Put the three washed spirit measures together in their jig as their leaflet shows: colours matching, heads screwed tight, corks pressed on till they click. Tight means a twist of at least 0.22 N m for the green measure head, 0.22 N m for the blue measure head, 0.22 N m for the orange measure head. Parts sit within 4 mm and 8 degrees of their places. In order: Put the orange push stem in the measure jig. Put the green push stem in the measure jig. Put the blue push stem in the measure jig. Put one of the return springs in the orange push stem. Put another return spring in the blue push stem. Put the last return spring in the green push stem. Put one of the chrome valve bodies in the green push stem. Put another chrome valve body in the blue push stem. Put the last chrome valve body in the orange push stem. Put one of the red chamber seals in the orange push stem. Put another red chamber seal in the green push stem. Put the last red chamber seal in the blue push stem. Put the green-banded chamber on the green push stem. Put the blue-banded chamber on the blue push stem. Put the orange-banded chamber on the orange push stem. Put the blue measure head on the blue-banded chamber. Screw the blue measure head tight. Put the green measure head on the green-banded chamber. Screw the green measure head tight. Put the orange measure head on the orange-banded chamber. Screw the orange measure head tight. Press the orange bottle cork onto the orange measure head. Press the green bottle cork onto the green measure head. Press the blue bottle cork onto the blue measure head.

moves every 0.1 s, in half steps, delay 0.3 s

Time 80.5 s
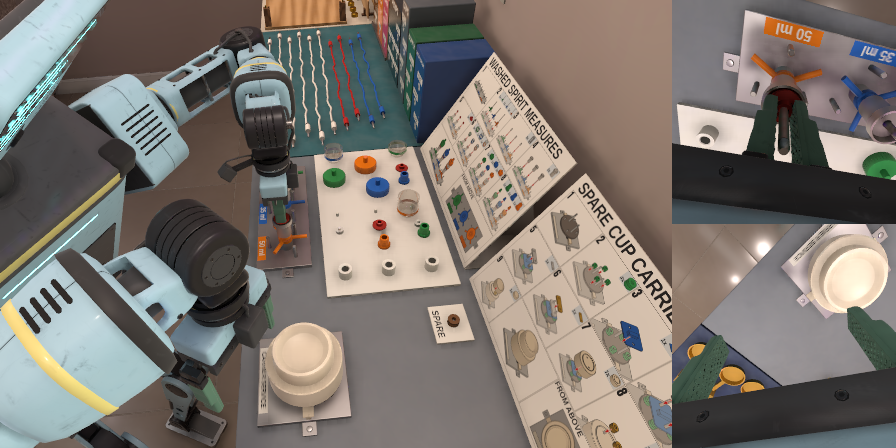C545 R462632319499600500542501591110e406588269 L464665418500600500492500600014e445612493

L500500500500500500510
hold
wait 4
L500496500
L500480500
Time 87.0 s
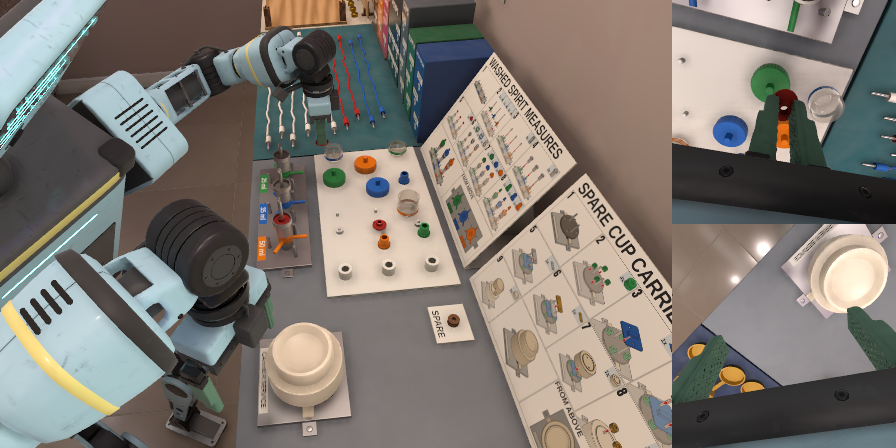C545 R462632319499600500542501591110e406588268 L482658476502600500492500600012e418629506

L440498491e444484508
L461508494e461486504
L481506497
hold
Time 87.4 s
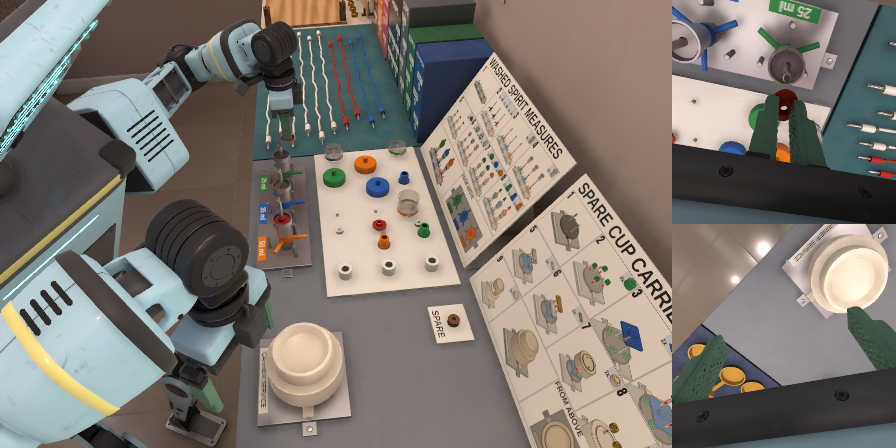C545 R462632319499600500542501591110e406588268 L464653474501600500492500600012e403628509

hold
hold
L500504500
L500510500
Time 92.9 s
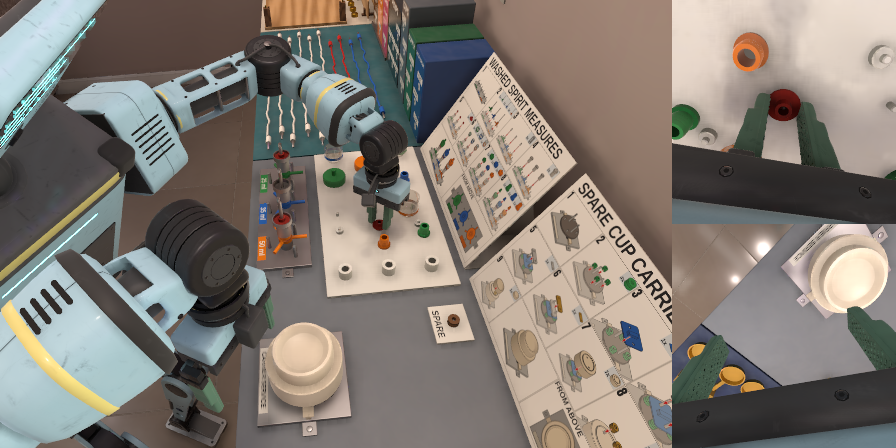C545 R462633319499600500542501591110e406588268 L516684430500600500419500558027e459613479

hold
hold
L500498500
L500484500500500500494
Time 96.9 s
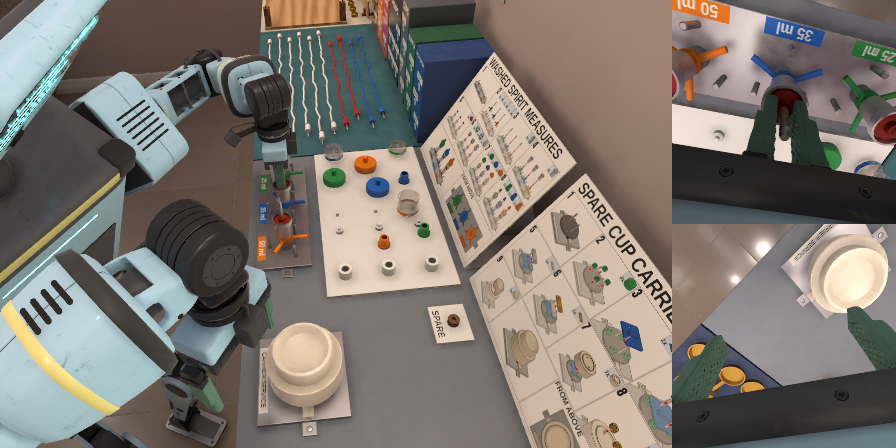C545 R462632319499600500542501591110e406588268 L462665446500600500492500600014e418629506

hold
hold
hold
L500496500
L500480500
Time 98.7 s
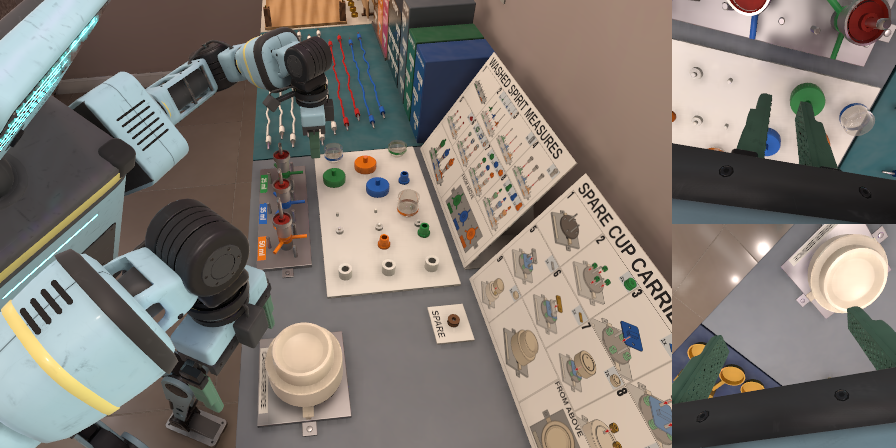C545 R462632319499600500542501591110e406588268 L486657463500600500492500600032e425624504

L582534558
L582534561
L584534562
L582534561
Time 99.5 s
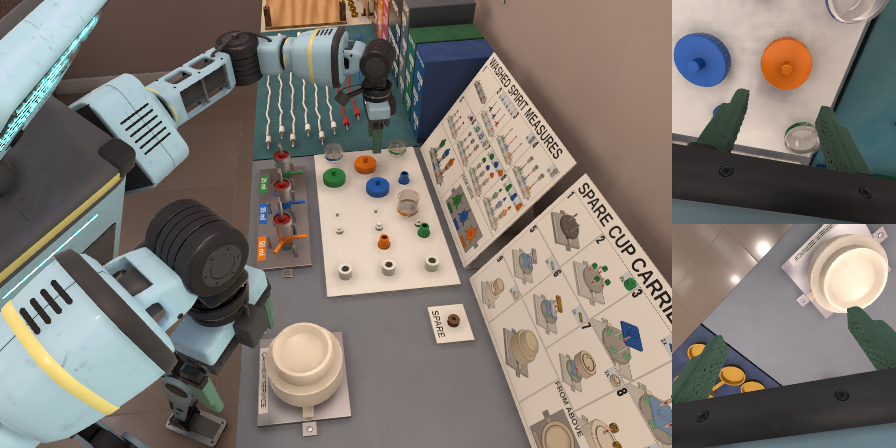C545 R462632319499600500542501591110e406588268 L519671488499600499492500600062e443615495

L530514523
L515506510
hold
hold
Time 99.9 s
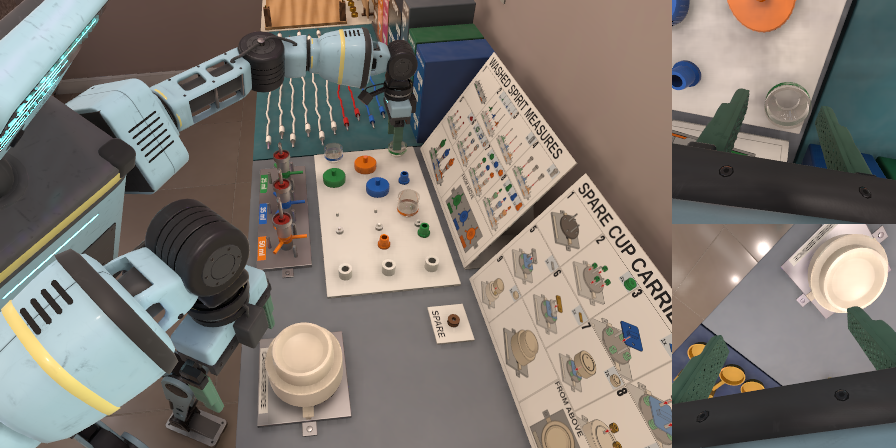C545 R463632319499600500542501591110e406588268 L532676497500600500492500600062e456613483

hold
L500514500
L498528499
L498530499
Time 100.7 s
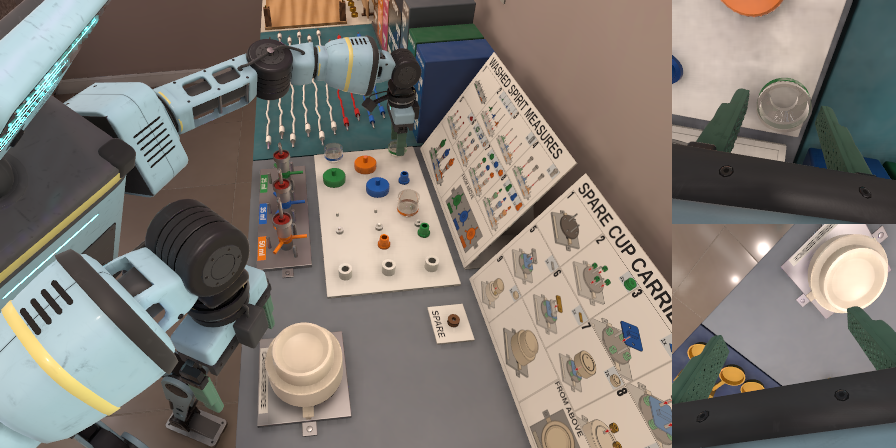C545 R462632319499600500542501591110e406588268 L533682498500600500492500600062e459615480

L500506500
hold
hold
L500500500500500500481
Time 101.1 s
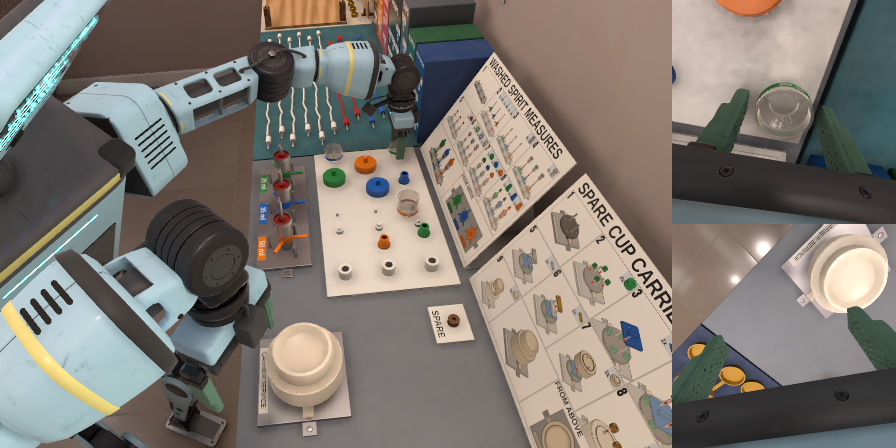C545 R462632319499600500542501591110e406588268 L534684498500600500492500600062e459617480

hold
hold
hold
L500496500
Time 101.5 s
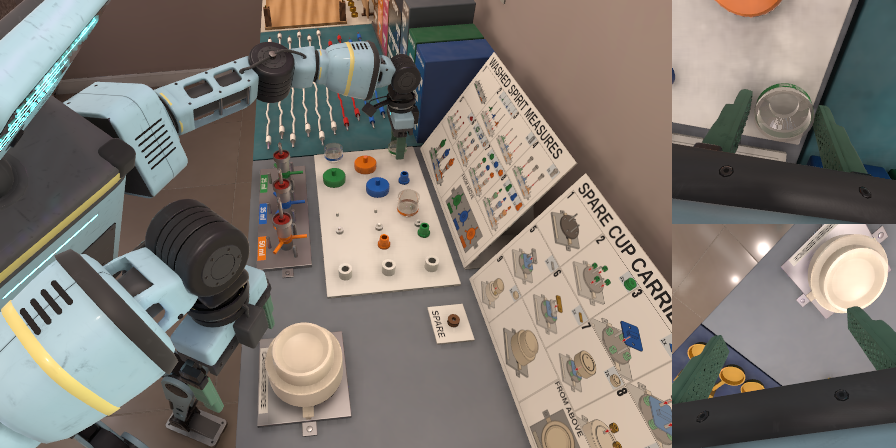C545 R462632319499600500542501591110e406588268 L534684498500600500492500600050e459617480

L500482500500500500492
L498464499
L493450496
L481446495
L459454487
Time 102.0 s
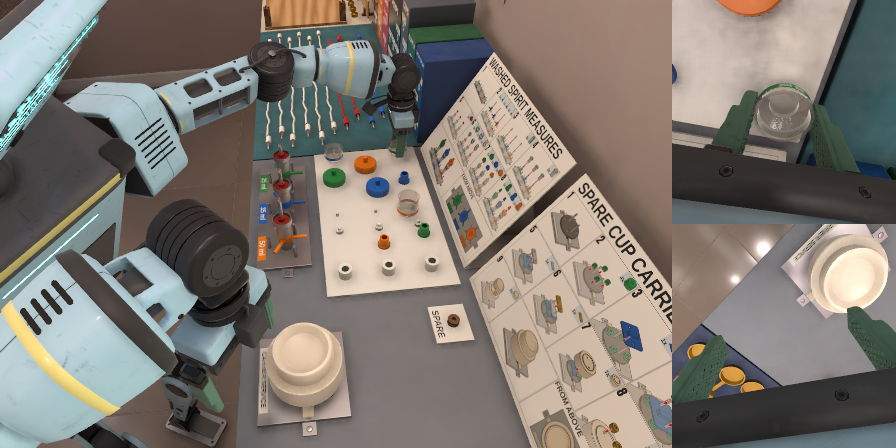C545 R463632319499600500542501591110e406588268 L534683498500600500492500600048e459616480

L439466480
L424470476
L415466471
L411464470
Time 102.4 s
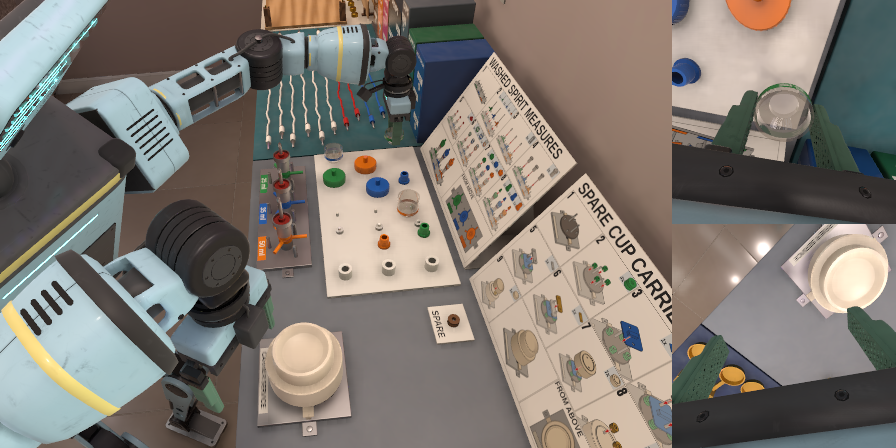C545 R463632319499600500542501591110e406588268 L527671496501600501492499600048e448612491

L409464469
L408464470e440538528
L408464470
L408464470
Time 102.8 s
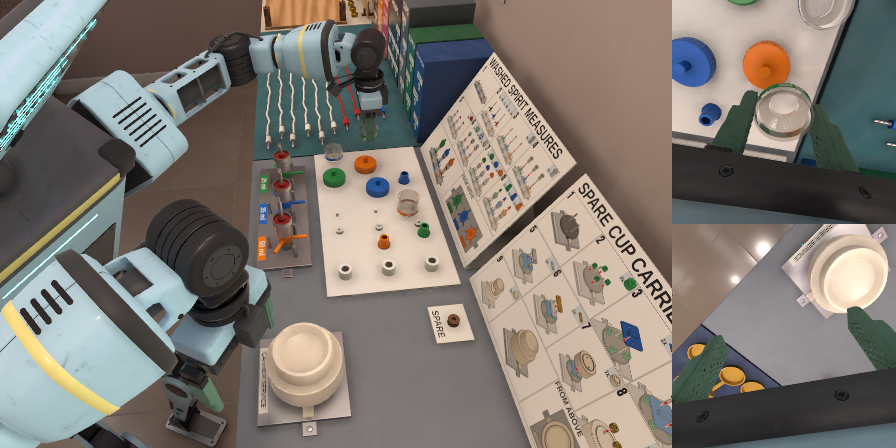C545 R462632319499600500542501591110e406588268 L509664489501600501492500600048e431622502

L409464469e450528513
L408464470e446508515
L408466470e442488517
L412472471e444484514
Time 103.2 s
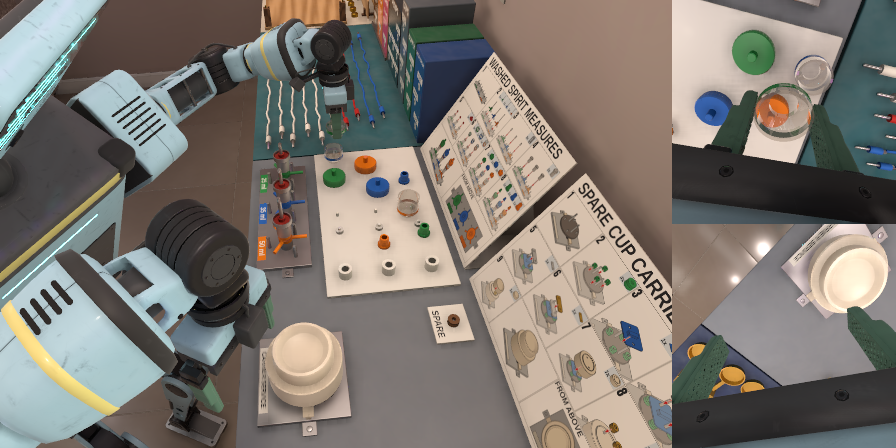C545 R462632319499600500542501591110e406588268 L489656483502600500492500600048e418630506

L417482472e444488511
L433496478e450488507
L452506483e455490507
L472508490e475492502
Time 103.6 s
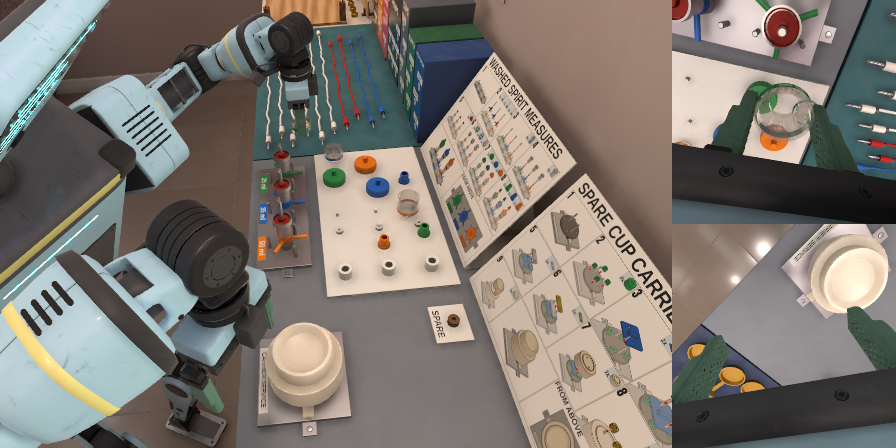C545 R462632319499600500542501591110e406588268 L471650477501600501492499600048e409628508

L488504495e489494501
L498500499
hold
hold
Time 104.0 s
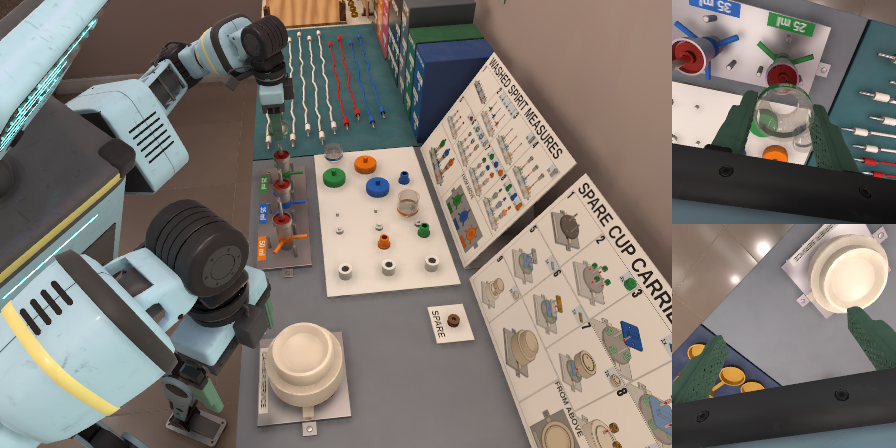C545 R462632319499600500542501591110e406588268 L460650473501600500492500600048e400626510

L500516500
L498536499
L500546500
L500544500
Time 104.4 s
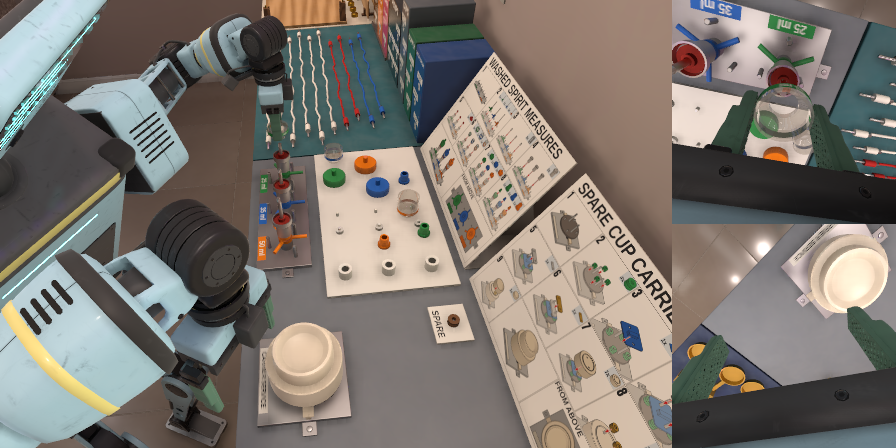C545 R462632319499600500542501591110e406588268 L460650473500600500492500600048e399626510

L500536500
L500528500
L500520500
L500514500
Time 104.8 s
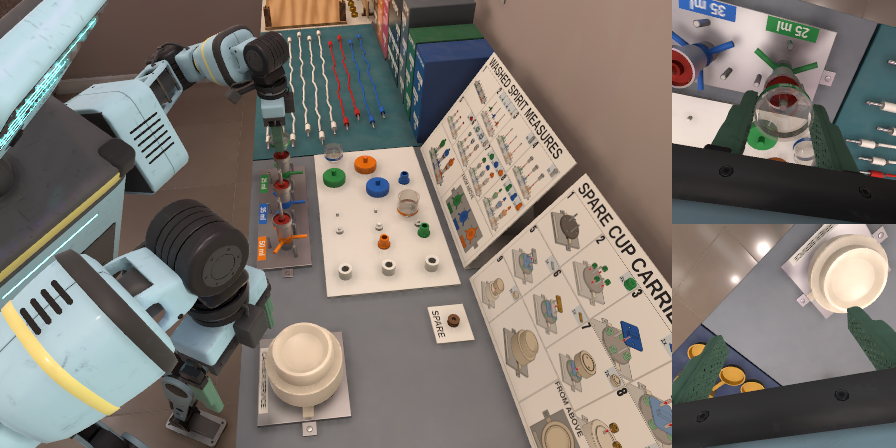C545 R462632319499600500542501591110e406588268 L460660473500600500492500600048e396627510

L500508500
hold
hold
L500500500500500500514
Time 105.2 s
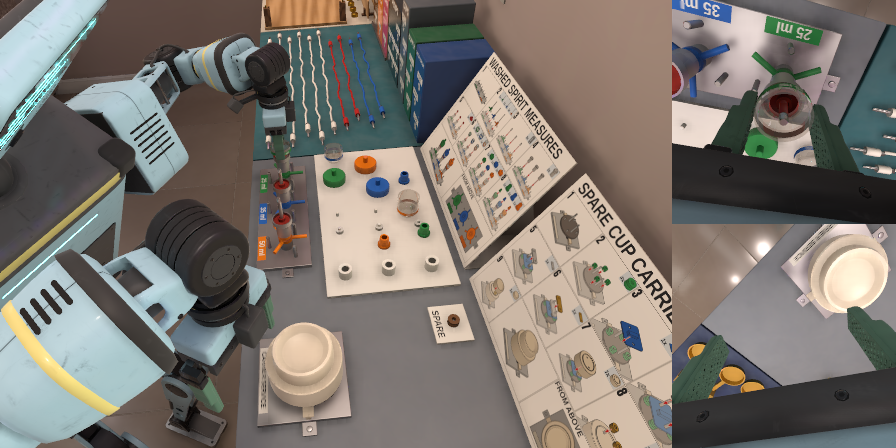C545 R462632319499600500542501591110e406588268 L460664473500600500492500600048e395628510

hold
hold
hold
hold
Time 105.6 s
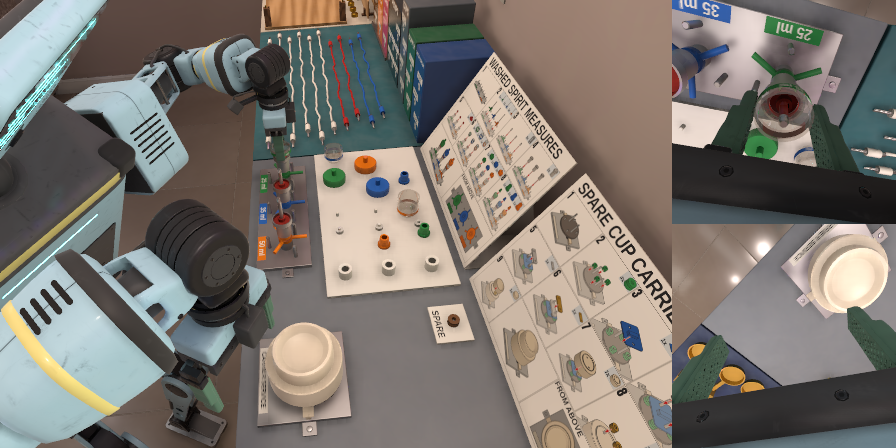C545 R462632319499600500542501591110e406588268 L460664473500600500492500600053e395628510

L500488500
L500470500
L506456502
L514448509
L526460519
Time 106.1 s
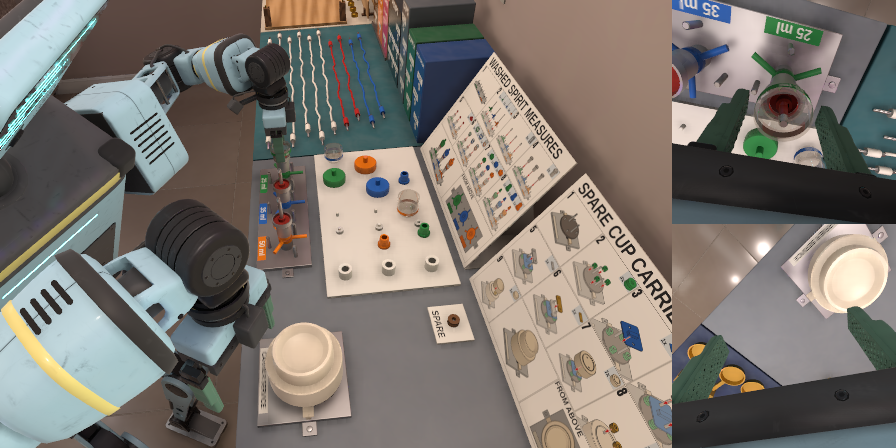C545 R462632319499600500542501591110e406588268 L460663473500600500492500600062e395628510

L539480528e528482500
L550510534
L556536536
L560552540
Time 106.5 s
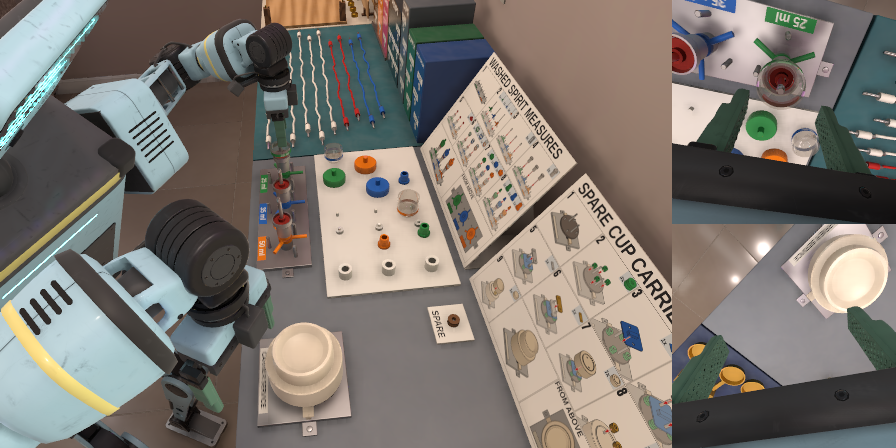C545 R462632319499600500542501591110e406588268 L464653476500600500492500600062e401625510

L565558544
L567562545
L565562544
L553550536
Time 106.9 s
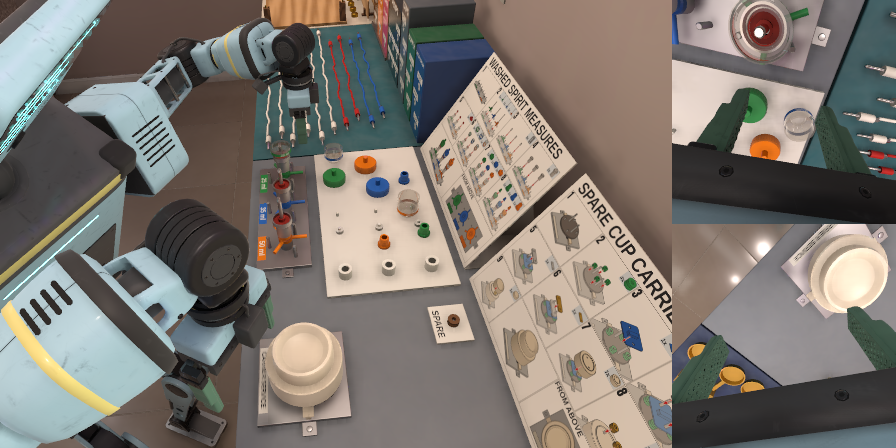C545 R462632319499600500542501591110e406588268 L477661484500600500492500600062e407624509

L537536528
L518520515
L506506505
L503500500
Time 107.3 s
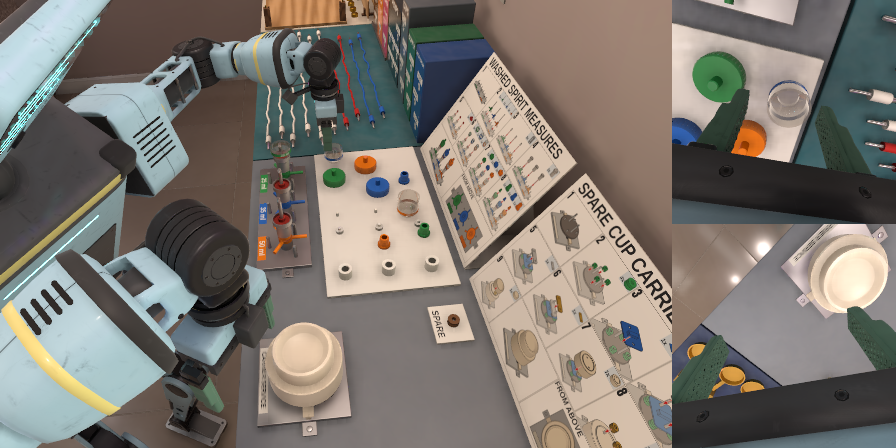C545 R463632319499600500542501591110e406588268 L489672493499600500492500600062e414623508

hold
hold
L500510500
L500524500
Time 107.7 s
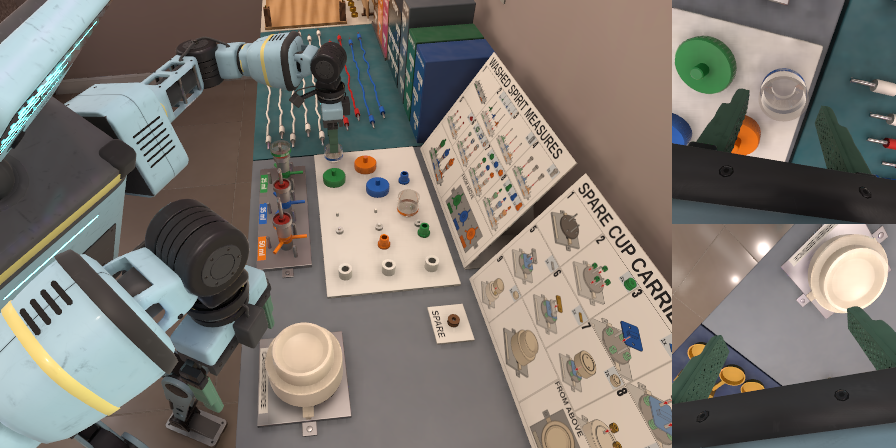C545 R462632319499600500542501591110e406588268 L491674494500600500492500600062e415623508

L500530500
L500530500
L500524500
L500514500
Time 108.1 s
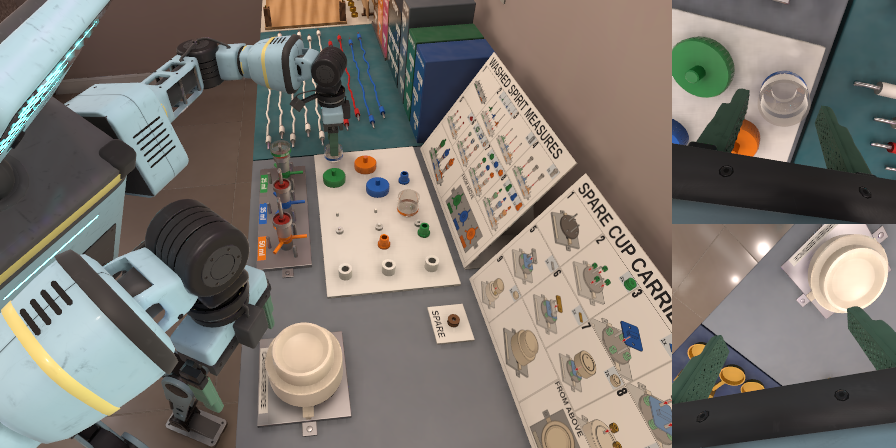C545 R462632319499600500542501591110e406588268 L491678494500600500492500600062e415623508

L500508500
L500506500
hold
hold
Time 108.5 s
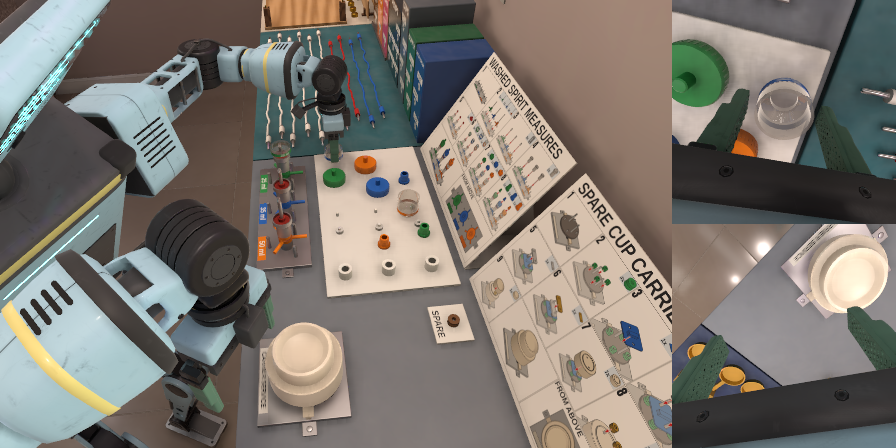C545 R462632319499600500542501591110e406588268 L491682494500600500492500600062e415624508

L500500500500500500481
hold
hold
hold
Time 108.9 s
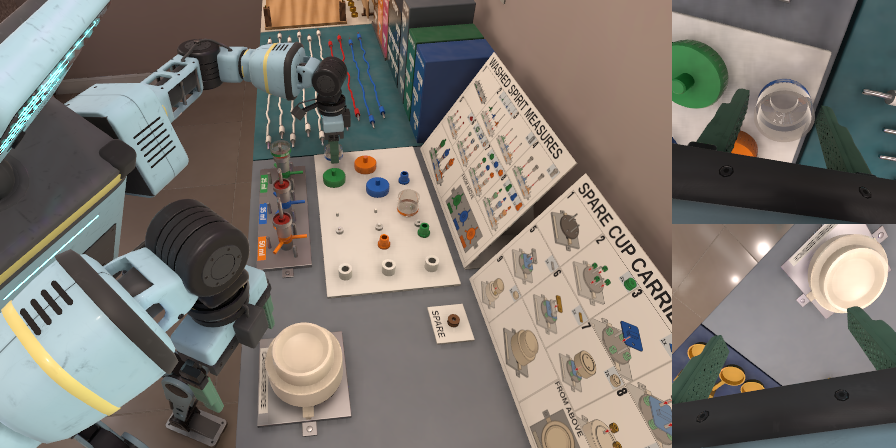C545 R462632319499600500542501591110e406588268 L491682494500600500492500600060e415624508

L500494500
L500476500500500500492
L498458496
L493446486
L483442473
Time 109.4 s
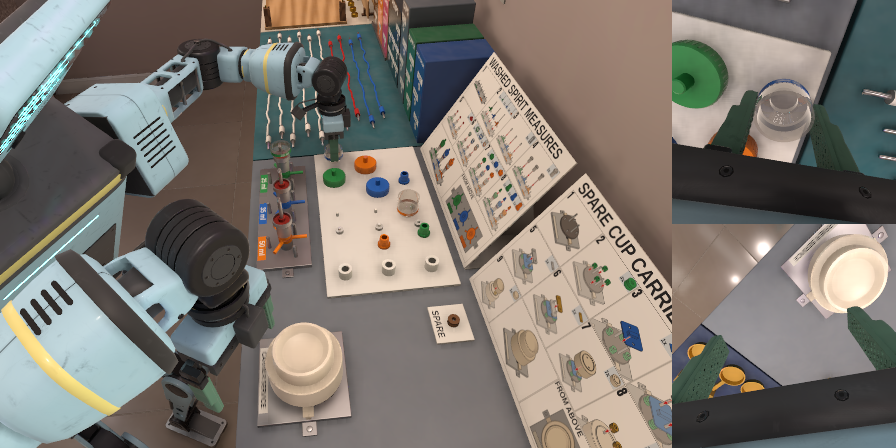C545 R462632319499600500542501591110e406588268 L491681494500600500492500600048e415624508

L470442449
L459444430
L455444423
L453442422
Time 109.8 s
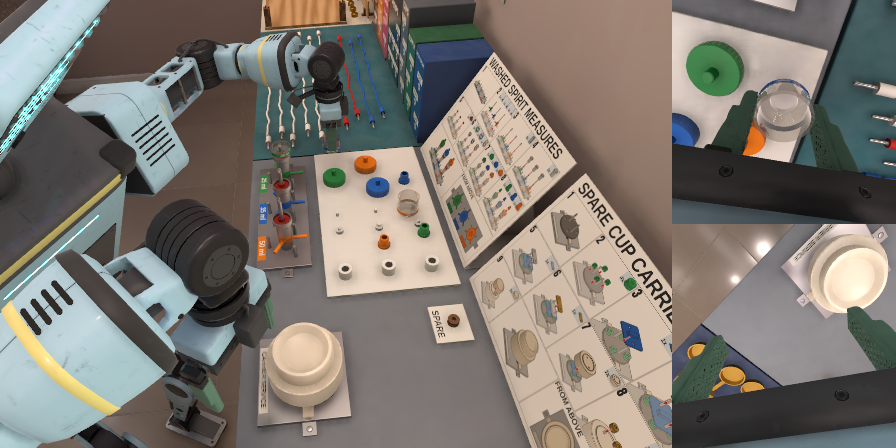C545 R462632319499600500542501591110e406588269 L489671491501600500492500600048e414624508

L453442422
L453442422
L452442421
L455448423e532480493
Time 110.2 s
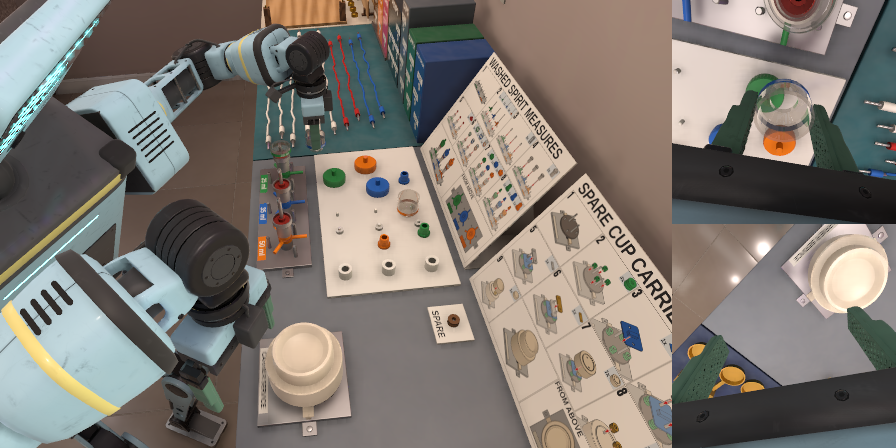C545 R462632319499600500542501591110e406588269 L480658475501600500492500600048e413625508

L458464426
L460484433
L468502448
L478510461
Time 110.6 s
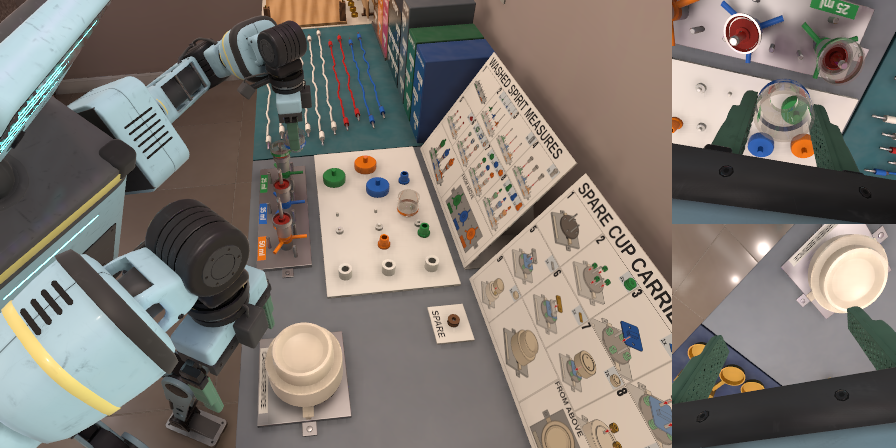C545 R462632319499600500542501591110e406588269 L470646458501600500492500600048e418623507

L488506480
L497502495
hold
hold
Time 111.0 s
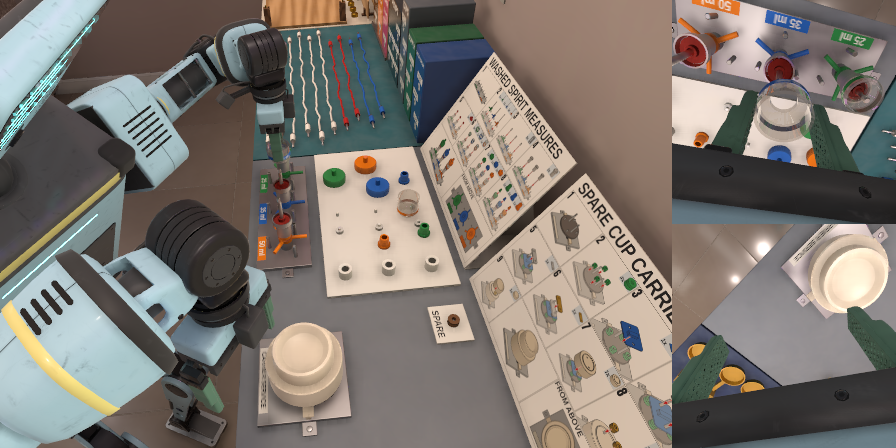C545 R462632319499600500542501591110e406588268 L462645446500600500492500600048e423621505

L501522498
L500544497
L498552499
L500550500
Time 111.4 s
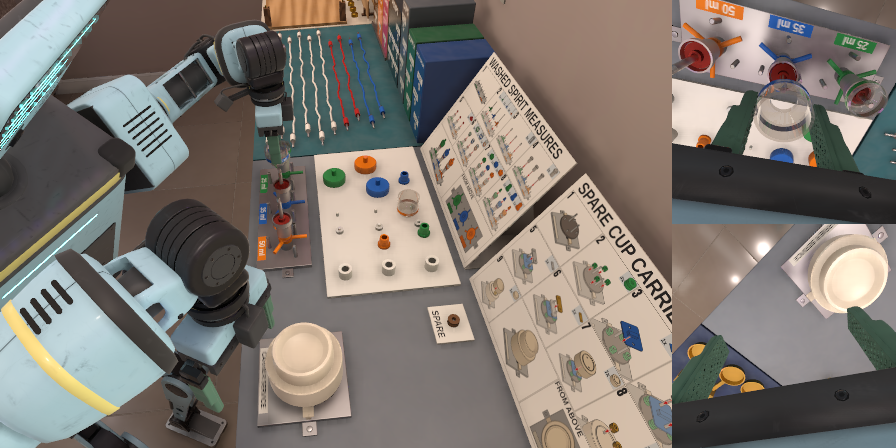C545 R462632319499600500542501591110e406588268 L462646446500600500492500600048e423621505

L500542500
L500534500
L500524500
L499516502
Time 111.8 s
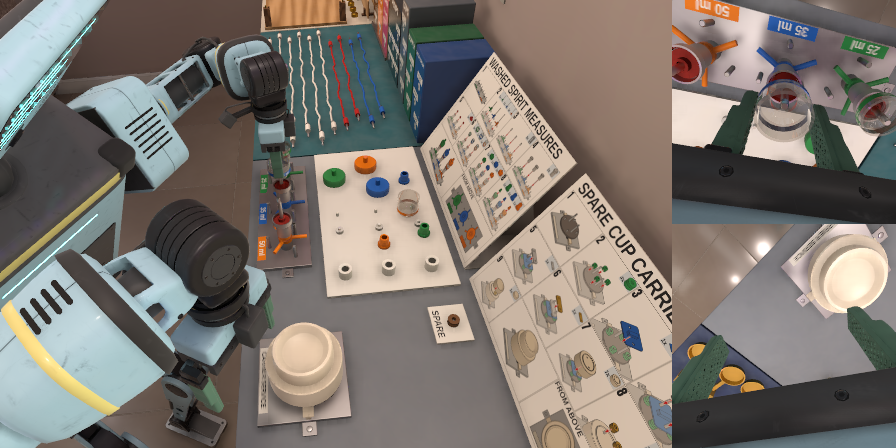C545 R462632319499600500542501591110e406588268 L462656445500600500492500600048e420623506

hold
hold
hold
L500500500500500500514
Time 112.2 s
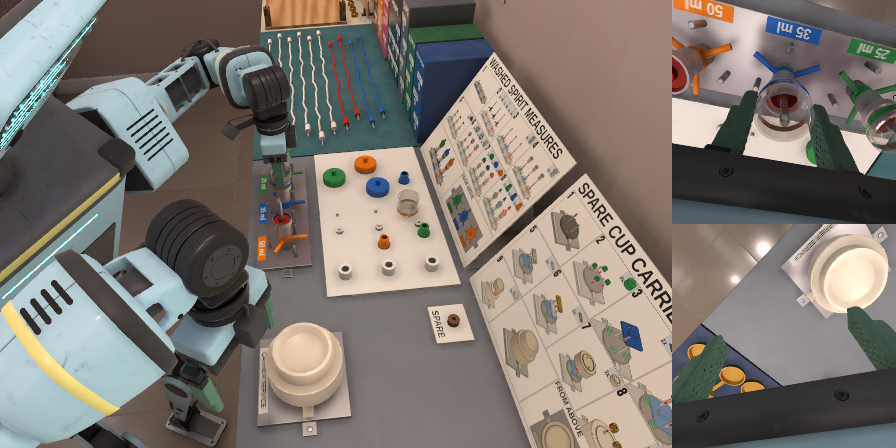C545 R462632319499600500542501591110e406588268 L462662446500600500492500600048e418624507

hold
hold
hold
L500498500
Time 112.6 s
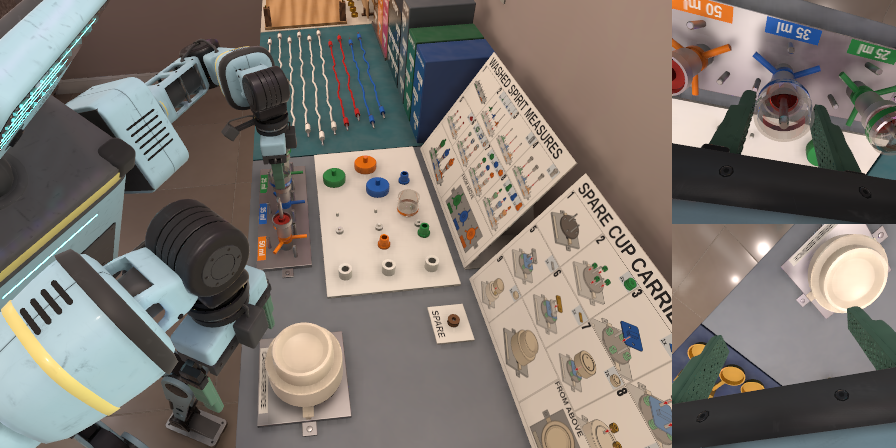C545 R462632319499600500542501591110e406588268 L462662446500600500492500600058e418624507

L500482500
L503464500
L511452499
L525448498
L544466497
